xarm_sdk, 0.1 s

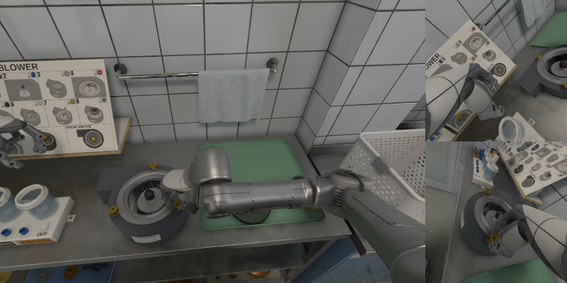R 453 71 118, -2 0 -100, 51 86 -1, 17, tips 16 33 134, 26 67 135, 7 66 135, -11 46 60. L 530 437 278, 0 0 -100, -94 34 0, 40, tips 14 -22 134, 25 -79 135, 7 -79 135, -11 -43 71. Base. Camera 137 -6 663, 72 -7 -69, -9 -100 0
right.set_servo_cartesian([453.4, 70.6, 117.7, -179.5, -0.8, 149.3])
right.set_gripper_position(141)
right.move_thumb(15.7, 32.8, 133.8)
right.move_index(26.4, 66.6, 135.2)
right.move_middle(7.0, 65.8, 134.9)
right.move_ring(-10.8, 46.2, 60.5)
left.set_servo_cartesian([530.1, 436.9, 278.1, -179.9, -0.1, -110.0])
left.set_gripper_position(330)
left.move_thumb(14.0, -22.4, 133.7)
left.move_index(25.2, -78.8, 135.0)
left.move_middle(6.9, -78.8, 135.1)
left.move_ring(-11.0, -43.1, 71.4)
base.move(0.0, 0.0, 0.0)

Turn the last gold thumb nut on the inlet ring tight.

right.set_servo_cartesian([453.3, 70.6, 117.9, -179.4, -0.1, 121.8])
right.set_gripper_position(20)
right.move_thumb(16.4, 48.3, 128.9)
right.move_index(24.5, 57.1, 132.2)
right.move_middle(6.6, 58.7, 131.3)
right.move_ring(-10.8, 45.7, 60.4)
left.set_servo_cartesian([530.0, 437.3, 278.1, -179.9, 0.0, -110.0])
left.set_gripper_position(333)
left.move_thumb(14.3, -22.4, 133.6)
left.move_middle(6.9, -78.7, 135.1)
left.move_ring(-11.0, -43.9, 70.6)
